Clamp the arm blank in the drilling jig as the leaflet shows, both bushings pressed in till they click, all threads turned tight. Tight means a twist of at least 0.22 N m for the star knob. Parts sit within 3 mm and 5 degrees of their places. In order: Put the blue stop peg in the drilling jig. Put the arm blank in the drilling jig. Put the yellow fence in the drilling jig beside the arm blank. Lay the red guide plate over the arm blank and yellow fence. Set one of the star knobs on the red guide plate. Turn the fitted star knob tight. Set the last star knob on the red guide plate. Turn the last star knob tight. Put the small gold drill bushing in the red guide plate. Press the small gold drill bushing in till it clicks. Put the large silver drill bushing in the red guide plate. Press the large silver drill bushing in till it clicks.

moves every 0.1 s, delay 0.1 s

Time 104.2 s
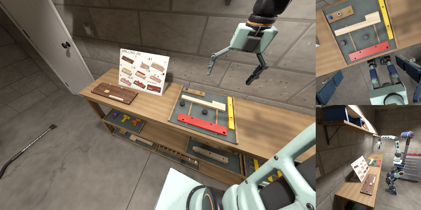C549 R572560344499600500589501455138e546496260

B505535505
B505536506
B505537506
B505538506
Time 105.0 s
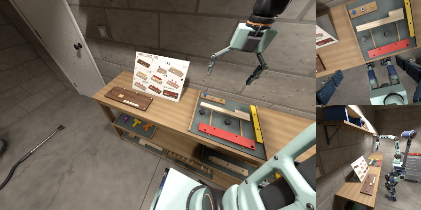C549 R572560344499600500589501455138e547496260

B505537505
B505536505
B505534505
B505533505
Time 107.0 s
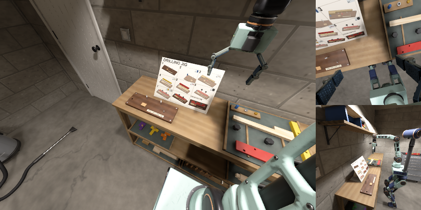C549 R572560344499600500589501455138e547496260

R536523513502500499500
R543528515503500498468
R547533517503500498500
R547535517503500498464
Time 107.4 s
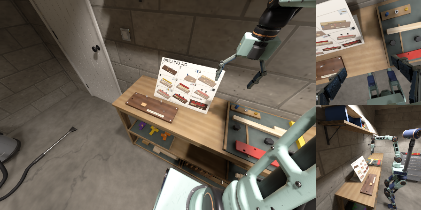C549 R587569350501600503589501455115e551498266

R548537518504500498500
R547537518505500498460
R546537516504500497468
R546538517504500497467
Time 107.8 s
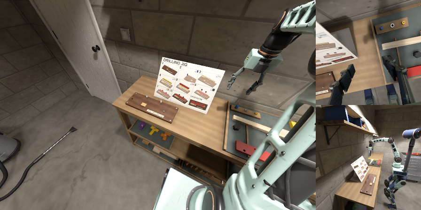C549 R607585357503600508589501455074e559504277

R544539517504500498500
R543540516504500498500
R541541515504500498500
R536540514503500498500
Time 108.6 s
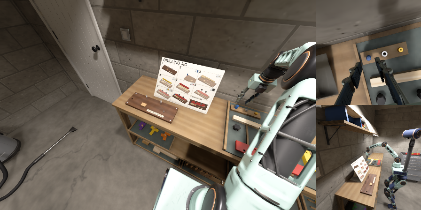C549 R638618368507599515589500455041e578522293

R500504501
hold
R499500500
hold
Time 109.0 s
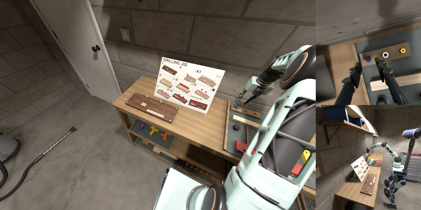C549 R638621368508598516589500455041e579523294

R500502500
R502509502500500501500
R503518503
R503522503500500501500
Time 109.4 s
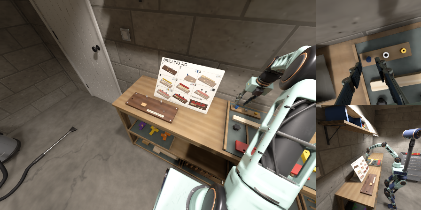C549 R638623368507598516589500455041e580523294

R501520501
R500517500
R500513500501500500468
hold
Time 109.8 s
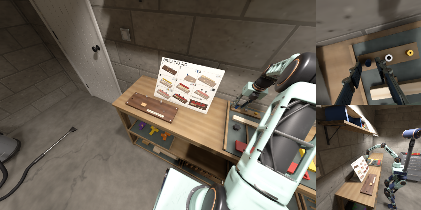C549 R639632369507599516589501455041e582527297

R500502499500500500500
R500500500
hold
hold
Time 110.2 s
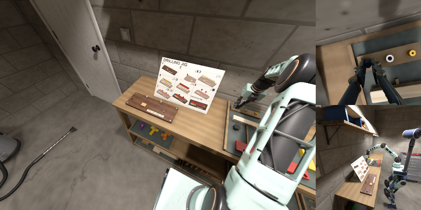C549 R639633369506598516589502455017e582528297

hold
hold
R500488500
R499476499
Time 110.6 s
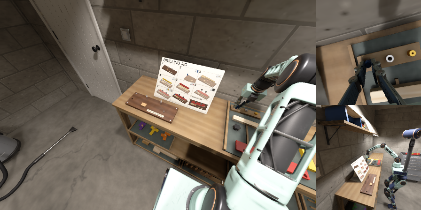C549 R639633369506598516589502455017e582528297

R493470496
R484473492500499500500
R466481483499498500500
R451490475499498500500
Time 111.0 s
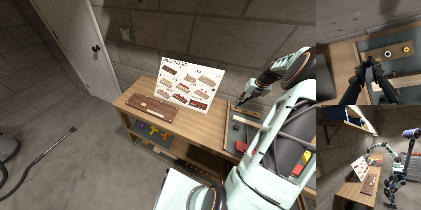C549 R635622367507598517590502455016e578521292

R444495472500497500500
R443496472499497501500
R442496474499497501500
R441496477499497501500
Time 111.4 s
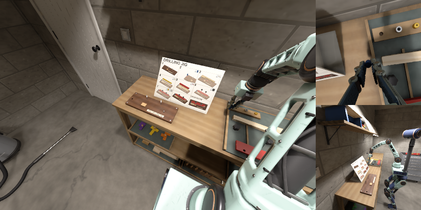C549 R612619356507598517591501459016e564507280

R438497483499497501500
R437497491499496500500
R436498498499496500500
R438498504499496501500
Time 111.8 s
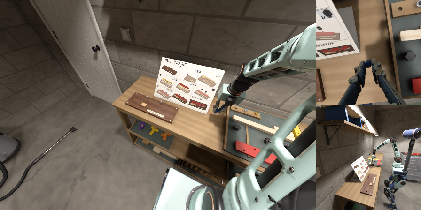C549 R585617348506598517593501464016e552499269

R438499510499496501500
R438499514500496501500
R437499518500495500500
R439499521500495500500
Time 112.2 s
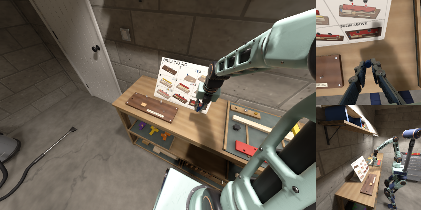C549 R557617352505598517595501469016e545498268

R441500524500496501500
R442499526501496501500
R442499526501495500500
R441500527501495500500
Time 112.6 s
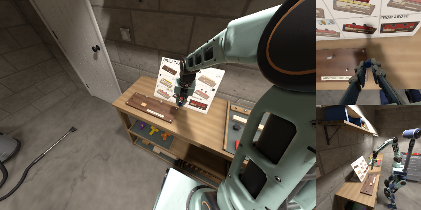C549 R531616362504599516597500476016e538501276

R441501527500495501500
R442501527500496501500
R441501526501496500500
R441501525501495500500
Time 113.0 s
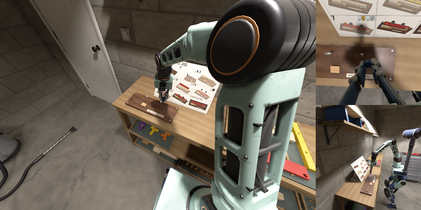C549 R505616374503599516598500482016e529509288

R442501525501495501500
R441503525501495501500
R441504523501496500500
R440505521501496500500
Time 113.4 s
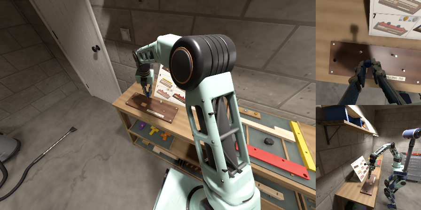C549 R479617385502599516599500490016e517521299

R444506519501496501500
R449507517501496501500
R463513513
R480522507
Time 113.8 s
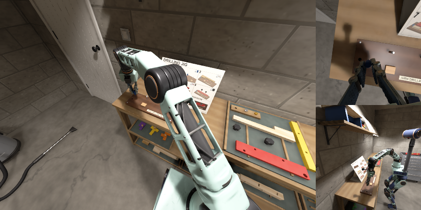C549 R454620393501599516600500496016e502542309

R493521504501499501500
R498514502
R500507500
R500502500
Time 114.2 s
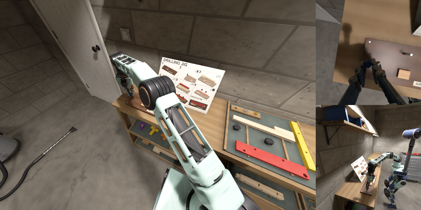C549 R449628395500599517600500497016e498550311

hold
hold
R500501500
R500502500
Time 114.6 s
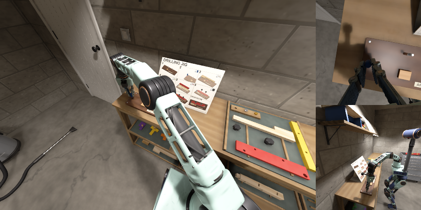C549 R449629395500599517600500497016e498550311

R500504500
R500506499
R500506499
R500505499
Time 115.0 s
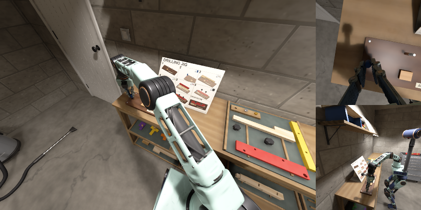C549 R449631395500599517600500497016e498550311

R500505500
R500505500
R500506500
R500506500
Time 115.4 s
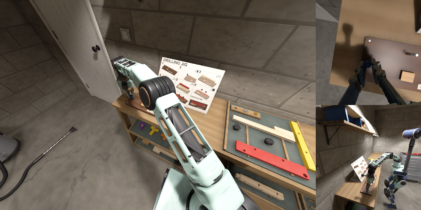C549 R449633395500599517600500497016e498550311

R501507500
R500505500
R500505501
R500505501
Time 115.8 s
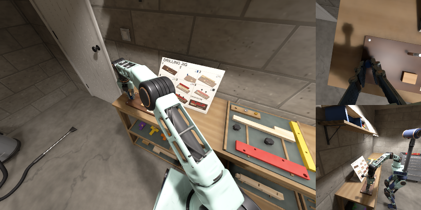C549 R449635395500599517600500497016e498551311

hold
hold
R500501501
hold
hold
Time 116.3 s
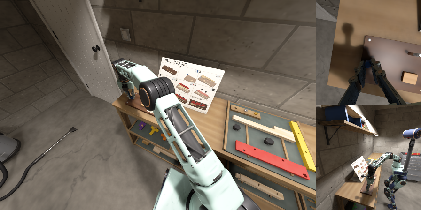C549 R449635395500599517600500497016e498551312

hold
R500500500
hold
hold
hold
R500500500500500500515
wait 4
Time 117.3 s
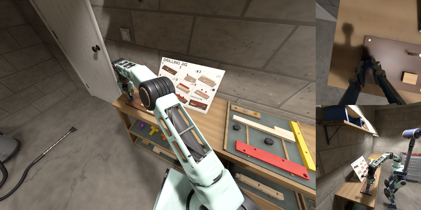C549 R449635395500599517600500497016e498551311

hold
hold
hold
hold
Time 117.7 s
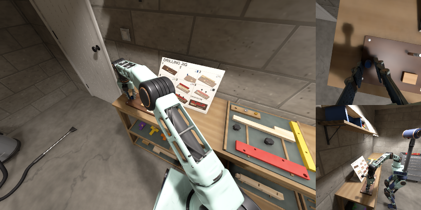C549 R449635395500599517600500497032e498551311

hold
R500488500
R504476500
R519470495500498500500
R536473489499495500500
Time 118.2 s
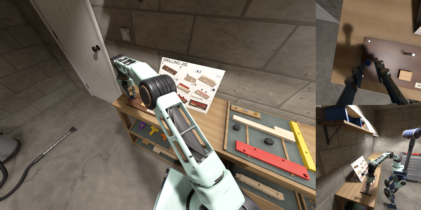C549 R450629394500599517600500497032e499549311

R550479484498493500500
R557488482498492500500
R560492482498491500500
R560493481498491499503
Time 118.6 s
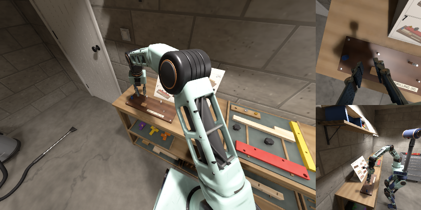C549 R472621388498599516600501508032e513528304

R560495481498491499500
R560496481497491499504
R561497481497491499500
R560498481497491499503
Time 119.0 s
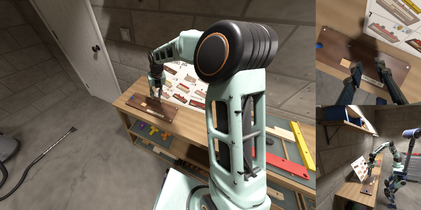C549 R499618379497599514597500522036e530514296

R560498482498491499500
R561498482498492499500
R560498481498492499500
R560498481498491499505
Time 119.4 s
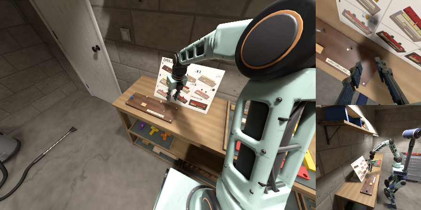C549 R526617371496599511594500535039e543508287

R560499482498491499500
R561499482497491499503
R561500481498491498500
R560500481498491498503
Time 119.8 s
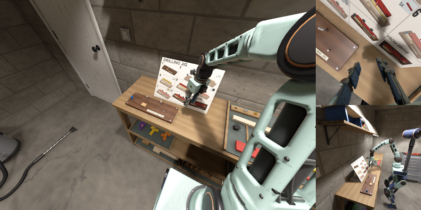C549 R553617363495600508588500548047e552504280

R559500482498491499500
R560499483498492499500
R561500481499492499500
R560500481499491498504
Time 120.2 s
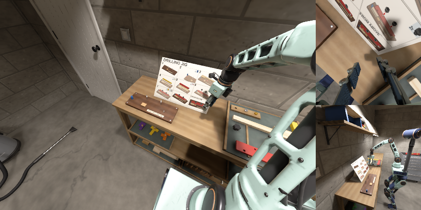C549 R579616354495600506581500559050e561504276

R560501482498491498500
R560501482498491499500
R560501482499491499500
R560501482499491498503
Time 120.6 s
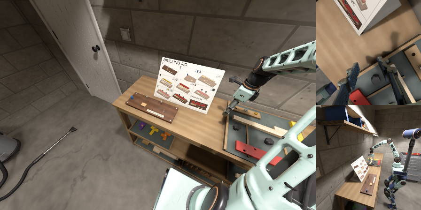C549 R606617346496600503572501570054e571506274

R561501481499491498500
R561502482499492498500
R560503482499492498500
R560504482499491498500
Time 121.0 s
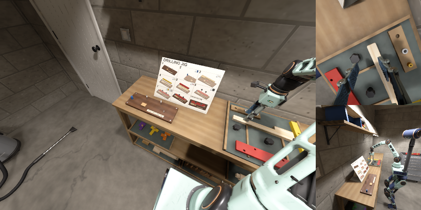C549 R633618338497600502562500579057e582511274

R559505482500491498500
R553506484500492499500
R536513489500495499500
R519520494500498498500
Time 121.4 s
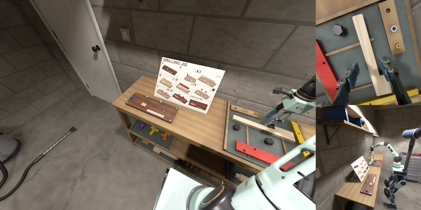C549 R657620330498600501551500586057e595521274

R506518498
R501512500500500499500
hold
hold
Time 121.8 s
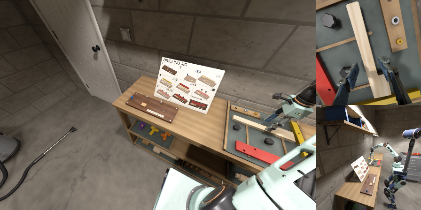C549 R660627329499600501550500587057e599524274

R500500500
hold
R500502500
R499510500
R499520501
